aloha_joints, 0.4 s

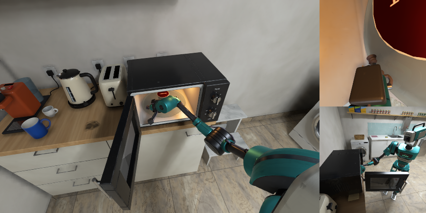R joints 62 28 -1 63 -151 54 -139, 664 -358 916, 80 -7 -60, -51 -60 -61, 40. Torso joints 436. Camera 215 81 1492, 47 -57 -67, -80 -59 -5
[1.084, 0.496, -0.019, 1.103, -2.627, 0.937, -2.419, 1.00, 0.436]

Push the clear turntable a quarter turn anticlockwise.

[0.938, 0.566, -0.061, 1.399, -2.747, 1.050, -2.099, 1.00, 0.436]
